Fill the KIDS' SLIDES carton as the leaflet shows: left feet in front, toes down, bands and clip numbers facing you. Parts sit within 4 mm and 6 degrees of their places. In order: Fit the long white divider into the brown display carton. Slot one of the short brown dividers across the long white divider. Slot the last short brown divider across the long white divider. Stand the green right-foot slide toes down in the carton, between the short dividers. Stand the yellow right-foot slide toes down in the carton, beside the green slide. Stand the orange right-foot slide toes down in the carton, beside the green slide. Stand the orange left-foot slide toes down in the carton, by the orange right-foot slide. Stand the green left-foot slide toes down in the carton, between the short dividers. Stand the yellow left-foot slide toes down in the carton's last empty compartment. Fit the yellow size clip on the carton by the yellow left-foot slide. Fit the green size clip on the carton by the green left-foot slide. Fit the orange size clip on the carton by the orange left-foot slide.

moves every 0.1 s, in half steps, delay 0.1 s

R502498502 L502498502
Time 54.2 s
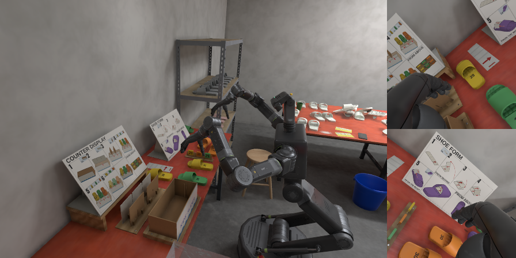C524 R550633620500600500408500539096t515488623i521606624m504606625r487607622l472604602e625614663 L502650521500600500592500461096t515512623i521394624m504394625r487393622l472396602e552646453

R504492501 L504492501
R506480499e500492498 L504478499500500502500e499494508
R506464499500500502500e501478494 L506462499e500484512
R506450499e503468491 L506450499e501474516
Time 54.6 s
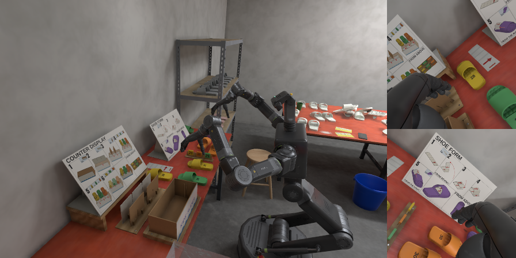C524 R551629620500600500408500539096t515488623i521606624m504606625r487607622l472604602e625612662 L502646521499600500592501461096t515512623i521394624m504394625r487393622l472396602e552645454

R506446499e502464489 L506446499e501468518
R504448499e504460489 L502446502e503464516
R502460502e505462493 L502458502e506466511
R500460502e507462493 L502458502e506464509
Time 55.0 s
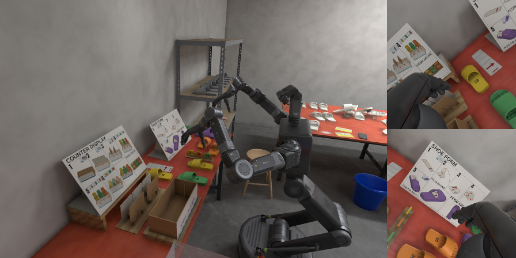C524 R551619620500600500408500539096t515488623i521606624m504606625r487607622l472604602e626604660 L502636520499600500592501461096t515512623i521394624m504394625r487393622l472396602e553637457

R502458502e505462493 L502458502e506464509
R502458502e505460493 L502458502e506464509
R502456502e505458493 L502456500e506462509
R500456502e505458493 L502454502e506460509
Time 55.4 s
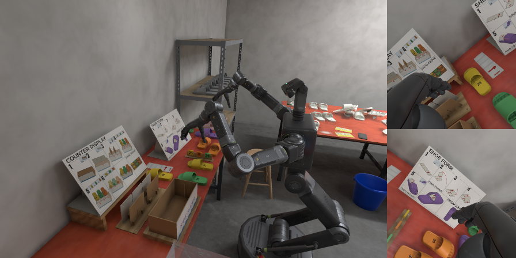C524 R551610620500600500408500539096t515488623i521606624m504606625r487607622l472604602e628595659 L502627521500600500592501461096t515512623i521394624m504394625r487393622l472396602e554630459

R500456502e505458493 L500456502e506462509
R500458502e503458493 L500458502e504464510
R502460500e503460493 L500458502e504466510
R502464500e501464496 L502462502e502470512
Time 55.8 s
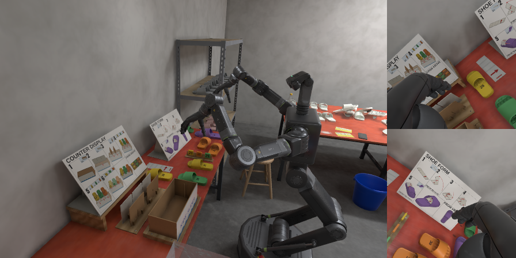C524 R551602620500600500408500539096t515488623i521606624m504606625r487607622l472604602e628587657 L502619521500600500592501461096t515512623i521394624m504394625r487393622l472396602e555622461

R500468502e502466498 L502470502e504474510
R500480502e500478500 L500480500500500500500e503484508
L500492502e499496508
hold
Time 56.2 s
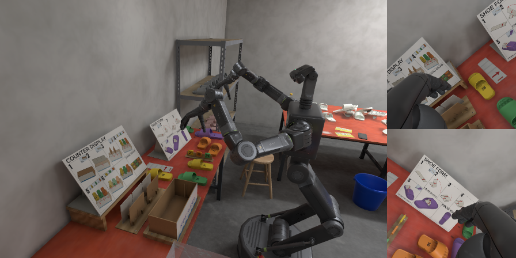C524 R550598620500600500408500539096t515488623i521606624m504606625r487607622l472604602e629582657 L502615521500600500592500461096t515512623i521394624m504394625r487393622l472396602e556619462

L504498501
R504494501500500500500 L504494499500500500500
hold
hold
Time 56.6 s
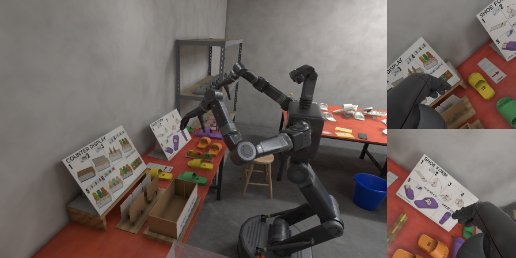C524 R550598620500600500408500539096t515488623i521606624m504606625r487607622l472604602e629582657 L502615521500600500592500461096t515512623i521394624m504394625r487393622l472396602e555619462

B501503502
B502510507
B504518513
B505525518
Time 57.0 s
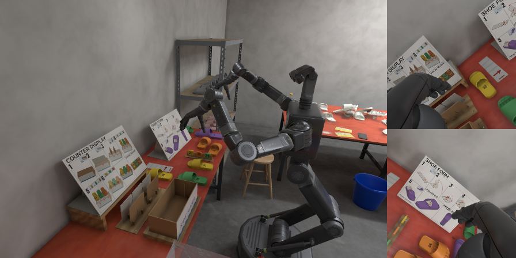C524 R547598616500600500407500537096t515488623i521606624m504606625r487607622l472604602e624582653 L501615516500600500593500463096t515512623i521394624m504394625r487393622l472396602e555619457

B506532523
B508539528
B509545532
B509549535
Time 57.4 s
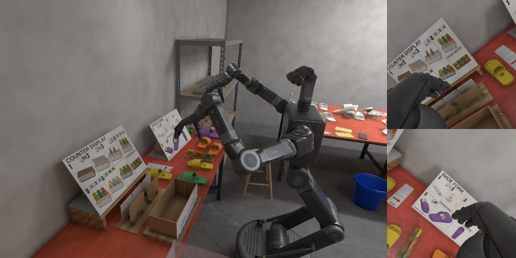C524 R532598592500600500404500529096t515488623i521606624m504606625r487607622l472604602e606582636 L494615488500600500596500471096t515512623i521394624m504394625r487393622l472396602e553619435

B510554538
B511559542
B511560543
B511562545
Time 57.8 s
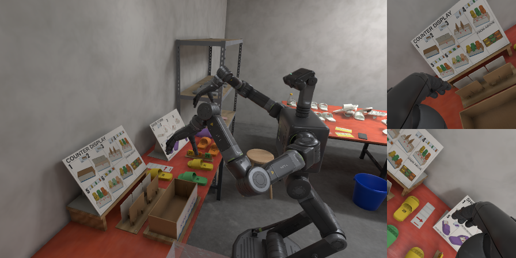C524 R513598555500600500401500517096t515488623i521606624m504606625r487607622l472604602e581582608 L488615447500600500599500483096t515512623i521394624m504394625r487393622l472396602e554619401

B511564546
B511565546
B512564545
B512562544
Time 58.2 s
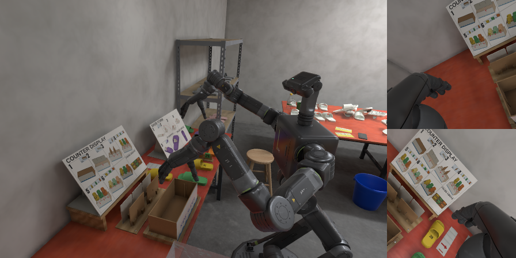C524 R498598510500600500400500503096t515488623i521606624m504606625r487607622l472604602e558582572 L488615399500600500600500497096t515512623i521394624m504394625r487393622l472396602e559619364

B511559543
B510555540
B509552537
B509546533
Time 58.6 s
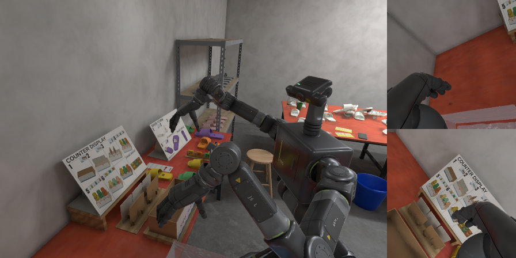C524 R490598469500600500400500491096t515488623i521606624m504606625r487607622l472604602e542582539 L494615358500600500600500509096t515512623i521394624m504394625r487393622l472396602e569619332

B508541530
B507534525
B505527519
B504520514
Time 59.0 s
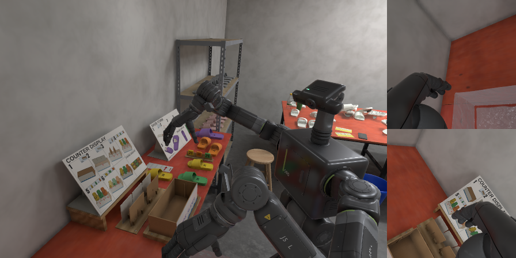C524 R488598443500600501401500483096t515488623i521606624m504606625r487607622l472604602e534582517 L500615333500600501599500517096t515512623i521394624m504394625r487393622l472396602e577619313

R503498508 B503513510
B501506504
hold
hold
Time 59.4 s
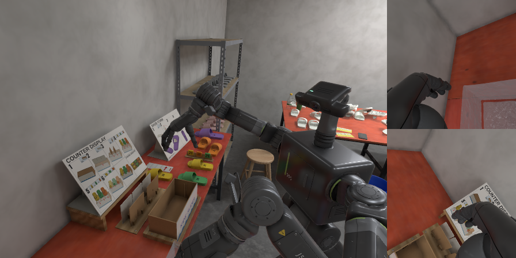C524 R488598438500600500402500481096t515488623i521606624m504606625r487607622l472604602e533582512 L502615328500600500598500518096t515512623i521394624m504394625r487393622l472396602e579619309

hold
hold
hold
hold
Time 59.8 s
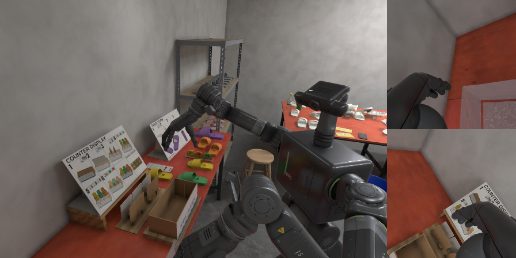C524 R488598438500600500402500481096t515488623i521606624m504606625r487607622l472604602e533582511 L502615328500600500598500518096t515512623i521394624m504394625r487393622l472396602e579619309

hold
hold
hold
Rr500499500
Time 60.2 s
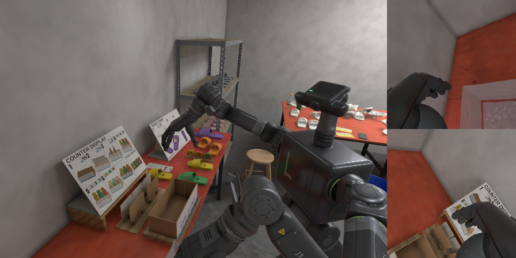C524 R488598438500600500402500481096t515488623i521606624m504606625r487607622l472604602e533582511 L502615328500600500598500518096t515512623i521394624m504394625r487393622l472396602e579619308

Ri501500500m501500500r500482501l500495503
Ri502500500r501452490l503467506
Rm502500500r502437461l507440489
Ri502500500r502455449l507442460
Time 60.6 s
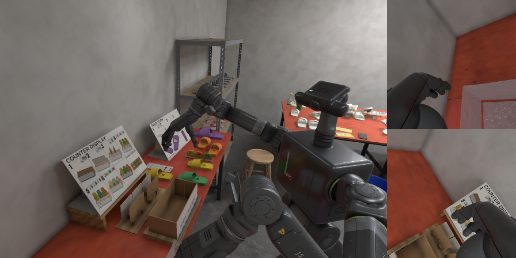C524 R488598438500600500402500481096t515488623i523605624m505606625r488559611l476571608e533582511 L502615328500600500598500518096t515512623i521394624m504394625r487393622l472396602e579619308

Rr502481459l502469454
Rr501497482l501494468
Rr500499496l501501491
Rt500502501i500495501m500498500r500500495l501500496
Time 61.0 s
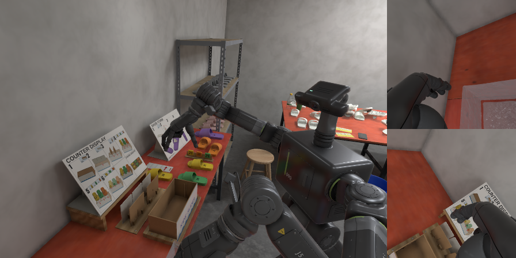C524 R488598438500600500402500481096t515488623i524605624m506606625r490540570l479539562e533582511 L502615328500600500598500518096t515512623i521394624m504394625r487393622l472396602e579619308

R502504505492502494500t500507501i500489501m500492500 L501494512498502510500
R500510511481506487500t500511501i500486501m500488500 L501490522495502522500
R499516517469510480500t500512501i500488500m500488500 L500486535492504538500
R497522521462514472500t500512500i500489500m500488500 L500482546492506549500
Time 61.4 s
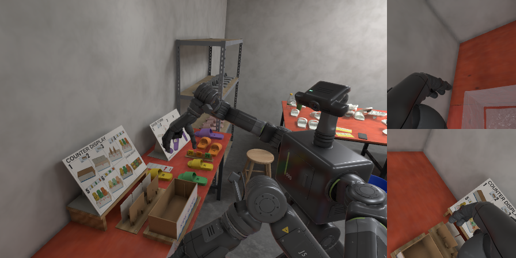C524 R488600438508599488401506485080t515498624i524591626m506595625r490540566l479539560e533586515 L501614331485599497597515517096t515512623i521394624m504394625r487393622l472396602e582622307

R497532527451518463500t500512500i500489500m500488500 L503480552493508556500
R495540531441522455500t500512500i500489500m500488500 L507480553493510556500
R496546533436528448500t500512500i500489500m500488500 L509484545495510546500
R496550533434532442500t500511500i500488500m500488500 L507488534496510533500
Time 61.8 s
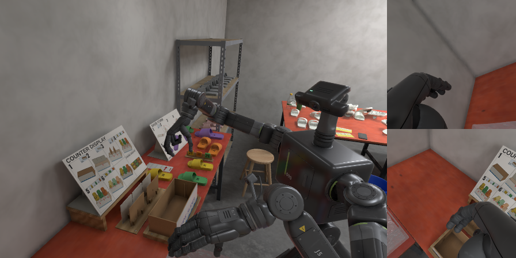C524 R487607442531580449405532493052t515512625i524577626m506581625r490540566l479539560e535600526 L500610341450586494586550509096t515512623i521394624m504394625r487393622l472396602e590630304

R497552531434536441500t500510500i500494500m500488500 L505492519498506519500
R498552530438536438500t500510500i500494500m500495500 L503496508
R499552528439538434500t500503500m500495500
R498552525442540433500t500503500i500497500m500497500
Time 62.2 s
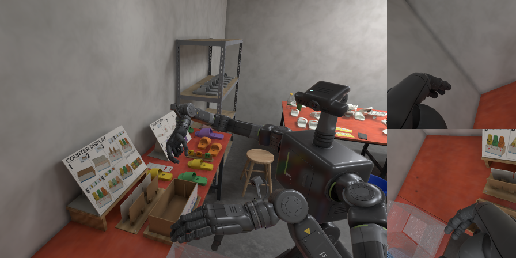C524 R487616447538532413426567493031t515524625i524569626m506571625r490540566l479539560e543616538 L500609344443582495582558506096t515512623i521394624m504394625r487393622l472396602e592632304

R499552522445540432500i500498499m500498499e552550547
R501550518447540431500t500509498i499495499m500496499r500501498l500500499
R500548515451540428500t500501500i500499500m501500500r500501500l500501500
R498548514452538426500t500505499i500498500m500497500r500500499l500500499
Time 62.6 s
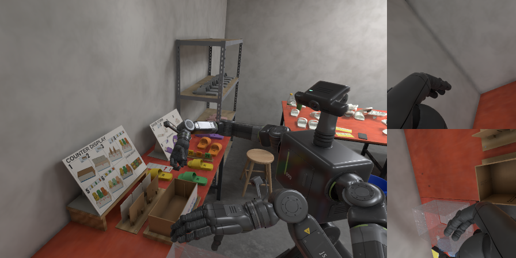C524 R485625450513482403463590478022t515528624i523565625m506566625r490541565l479539559e553626547 L500609344443582495582557506096t515512623i521394624m504394625r487393622l472396602e592632304

R497544512454538425500t500498501i500502501m500501501r500500501l500500501
R498542510455538423500i500502500
R497540507457540424500
R493538506457538424500
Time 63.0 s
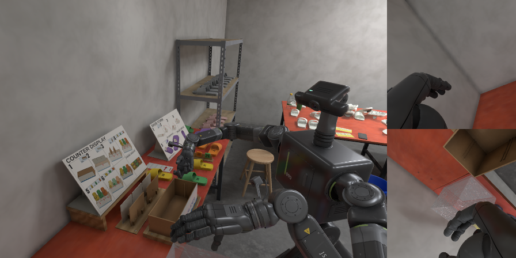C524 R482633453468456416504588452025t515526625i523567625m506567626r490540566l479539560e561631551 L500609344443582495582557506096t515512623i521394624m504394625r487393622l472396602e592632304

R491536505457538424500
R489536504457538424500
R488534503459540423500
R485532504459540423500
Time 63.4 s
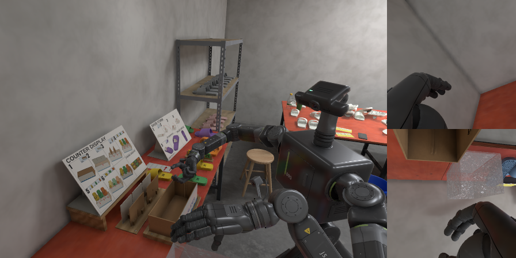C524 R478642455425464444528559424026t515526625i524567625m506567626r490540566l479539560e565634553 L500609344443582495582557507096t515512623i521394624m504394625r487393622l472396602e592632304

R482528505459540425500
R481530505458542422500
R476528505459542423500
R473526506461544424500
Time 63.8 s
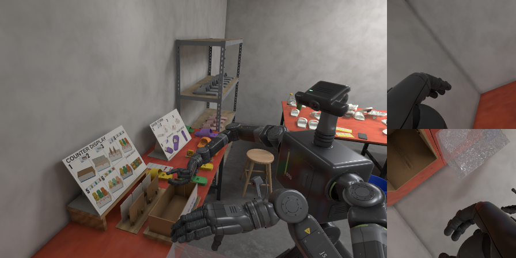C524 R473649458403501476524518405026t515526625i524567625m506567626r490540566l479539560e562631552 L500609344443582495582557507096t515512623i521394624m504394625r487393622l472396602e592632304

R471524507465544426500e464476482
R470524509466544428500e463480479
R468522512469542432500e463484475
R466520513468544434500e462482472
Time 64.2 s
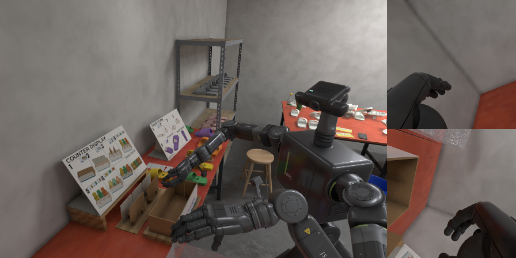C524 R467657460412547500494489401026t515526625i524567625m506567626r490540566l479539560e554627548 L500609344443582495582557507096t515512623i521394624m504394625r487393622l472396602e592632304

R466516513473542438500e461482470
R465514515475540443500
R465512515477538448500
R464510517477538453500
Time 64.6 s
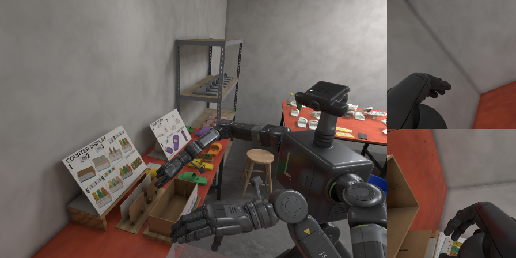C524 R460662464441580510459480411026t515526625i524567625m506567626r490540566l479539560e547624541 L500609344443582495582557507096t515512623i521394624m504394625r487393622l472396602e592632304

R467508516479538458500
R466508518481536463500
R466508518484536467500
R467508520485536469500
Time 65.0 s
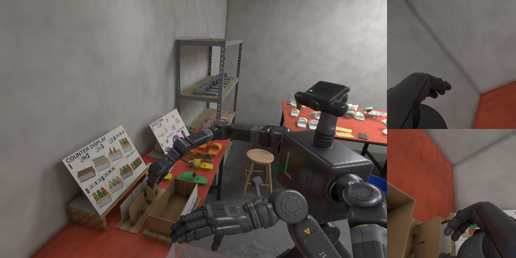C524 R453665467468594510432485428026t515526625i524567625m506567626r490541566l479539560e541624535 L500609344443582495582557507096t515512623i521394624m504394625r487393622l472396602e592632304

R467506520487534475500
R464506521488534477500
R465508520489536480500
R467510520490536483500
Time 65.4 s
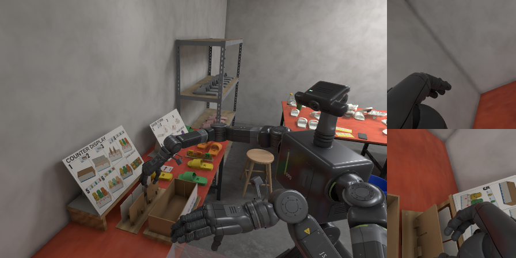C524 R447667471488599506415492448026t515526625i524567625m506567626r490541566l479539560e536624528 L500609344443582495582557507096t515512623i521394624m504394625r487393622l472396602e592632304

R467512520490536487500
R467512520490536489500
R467512520493538490500
R469512521495538491500e482492466
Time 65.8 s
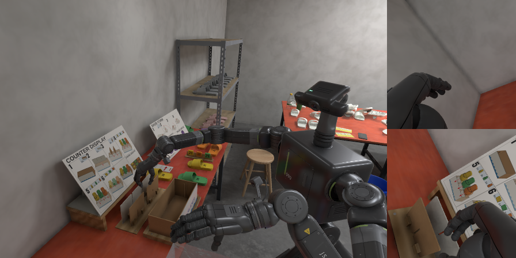C524 R440670475498600501404498473026t515526625i524567625m506567626r490540566l479539560e532624521 L500609344443582495582557507096t515512623i521394624m504394625r487393622l472396602e592632304

R470514519496536494500
R470516519497536497500
R471520520498536499500
R473520521500536500500
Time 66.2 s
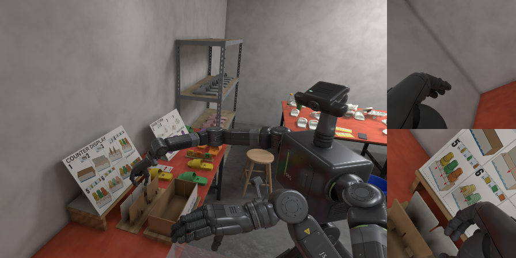C524 R434674479502600498400502498026t515526625i524567625m506567626r490541566l479539560e529623514 L500609344443582495582557507096t515512623i521394624m504394625r487393622l472396602e592632304

R474520519501536503500
R478518516503534503500
R481516513503528503500
R486512511503524503500
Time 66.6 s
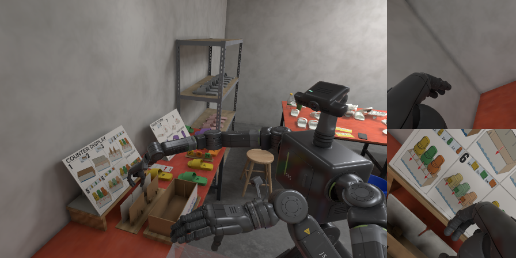C524 R428678483500600499402500522026t515526625i524567625m506567626r490541566l479539560e527624506 L500609344443582495582557507096t515512623i521394624m504394625r487393622l472396602e592632304

R490508509503518503500
R494506508503514503500
R498502504501508503500
hold
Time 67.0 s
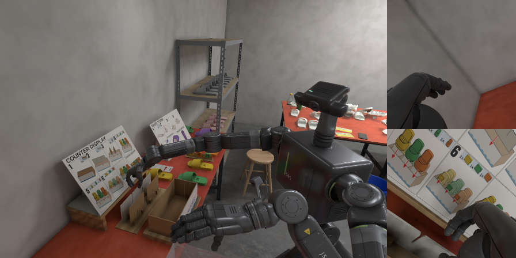C524 R426680484498600501405498532026t515526625i524567625m506567626r490541566l479539560e526625502 L500609344443582495582557507096t515512623i521394624m504394625r487393622l472396602e592632304

R502498501
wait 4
R504496500 L504496502
L505496502
hold
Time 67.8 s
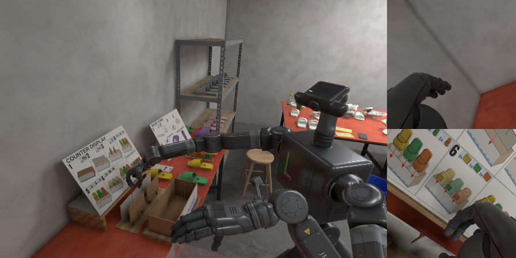C524 R426680484498600501405498532026t515526625i524567625m506567626r490540566l479539560e526625502 L500609344443582495582557507096t515512623i521394624m504394625r487393622l472396602e592632304

hold
hold
R505506504t500505500i500496500m500495500
R506514507
R506522507499502502500i500496500
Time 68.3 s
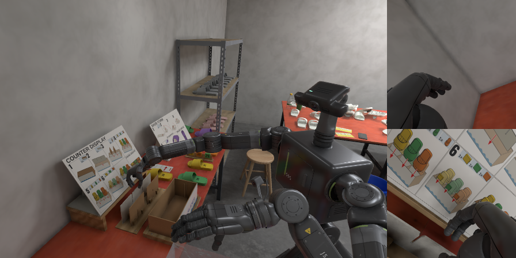C524 R427681484498600501405498532022t515528625i524566625m506565626r490540566l479539560e526626503 L501609344443582495582557507096t515512623i521394624m504394625r487393622l472396602e592632304

R507526505t500503499i500499500m500498499l500500499
R505524504t500508498i500497499m500496498r500500498l500500498
R504518502t500501500i500499500m500499500r500499500l501500500
Rt500504499i500498499m500498499r500500499l501500499
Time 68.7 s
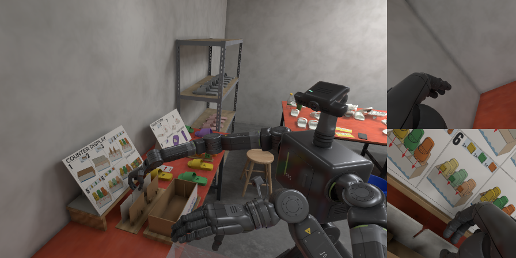C524 R427686485497600500406497533011t515535623i524562625m506561624r490540565l478539559e527628503 L501609344443582495582557507096t515512623i521394624m504394625r487393622l472396602e592632304

R502502501t500496501i500500501m500502501r500500501l500500501
hold
hold
hold
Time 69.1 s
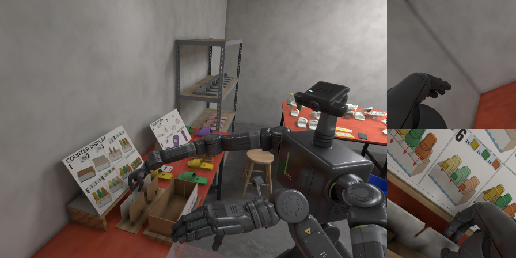C524 R427687485497600500406497533015t515532624i524562626m506562625r490540566l478539560e527629502 L501609344443582495582557507096t515512623i521394624m504394625r487393622l472396602e592632304

Rt500508499i498494498m499494497
Rt500508499
Rt501508499i498494498m499494497
Rt501508499i499495499m499495499
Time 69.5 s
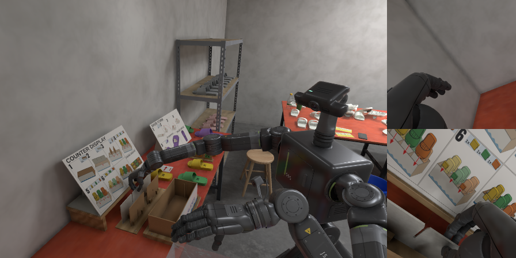C524 R427687485497600500406497533002t516539623i522556624m505556622r490540566l478539560e527629502 L501609344443582495582557507096t515512623i521394624m504394625r487393622l472396602e592632304

Ri499496499m499496499
Rt501509498i499495499m499496499
Rt501512496i499494498m500495498
Rt502514495
Rt502515494i500493497m500494497
Rt502516493
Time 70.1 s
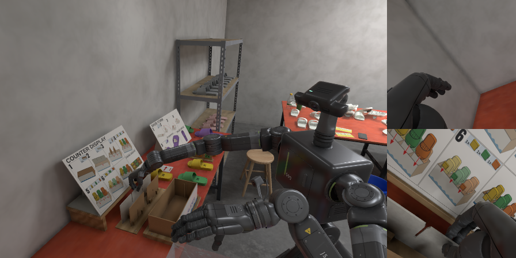C524 R427687485497600500406497533000t516541624i521555624m504555623r490540566l478539560e527629502 L501609344443582495582557507096t515512623i521394624m504394625r487393622l472396602e592632304

hold
hold
R502486501
R504474502
R502458501
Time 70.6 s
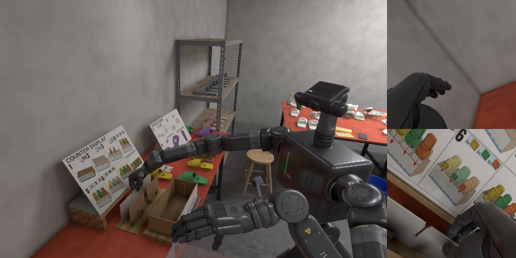C524 R427686485497600501406497533000t516542623i521555624m503555623r490540566l478539560e527628503 L501609344443582495582557507096t515512623i521394624m504394625r487393622l472396602e592632304

R502448501
R504436500e497466512
R510428498
R519424495
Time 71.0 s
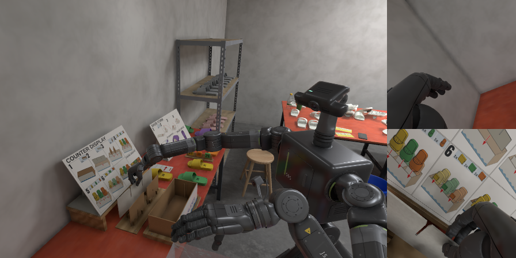C524 R428675485497600501406497533000t516542623i521555624m503554622r490540566l478539560e527622507 L501609344443582495582557507096t515512623i521394624m504394625r487393622l472396602e592632304

R531424490500498500500
R548424484501498503500
R566428479501498503500
R581440474500498500500
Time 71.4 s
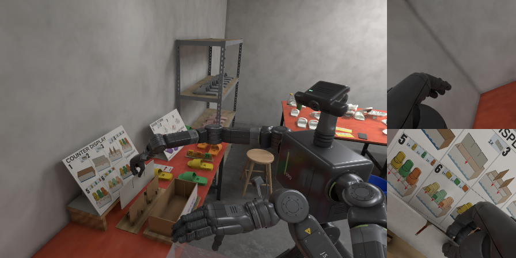C524 R435660482496600501405496532000t516542623i521555624m503554622r490540566l478539560e529617517 L501609344443582495582557507096t515512623i521394624m504394625r487393622l472396602e592632304

R592454470e520480548
R598472466501500494500
R602484462501502492500
R602496462501502492500
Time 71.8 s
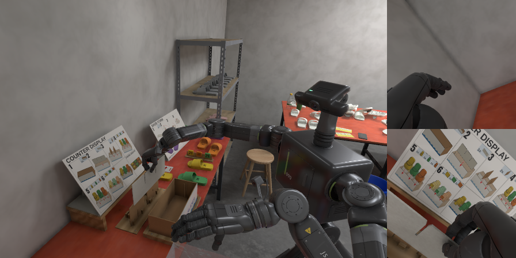C524 R454652476497600502405497532000t516542623i521555624m503554622r490540566l478539560e534614525 L501609344443582495582557507096t515512623i521394624m504394625r487393622l472396602e592632304

R600502461
R587508466502500495500e505500509
R572510470502500495500
R550510480
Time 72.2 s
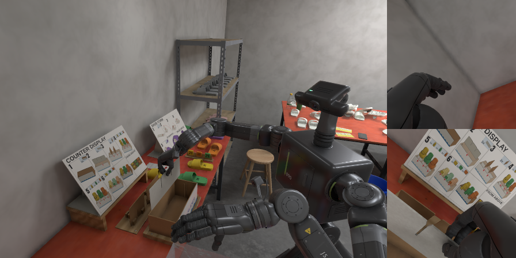C524 R472652469500600503405499532000t516542623i521555624m503554622r490540566l478539560e535614528 L501609344443582495582557507096t515512623i521394624m504394625r487393622l472396602e592632304

R534510487502500496500
R518506495
hold
hold
